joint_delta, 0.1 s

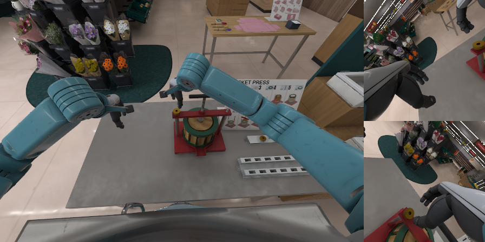R joints 62 14 -60 99 31 -90 49, 510 -6 308, 1 0 -100, 96 27 0, 40, tips 15 19 124, 24 74 125, 6 74 125. L joints 46 41 -44 134 30 -111 69, 419 200 316, 0 0 -100, -97 -22 0, 42, tips 15 -18 124, 24 -75 125, 6 -76 125. Torso joints 407. Base. Head -3 53. Camera 112 -4 696, 60 -3 -80, -5 -100 0

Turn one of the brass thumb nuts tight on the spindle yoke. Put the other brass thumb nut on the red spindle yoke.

R535530546534554451477502t500499500i500501500m500501500 L500500500500500499500501t500500500i500500500m500500500 B500500500
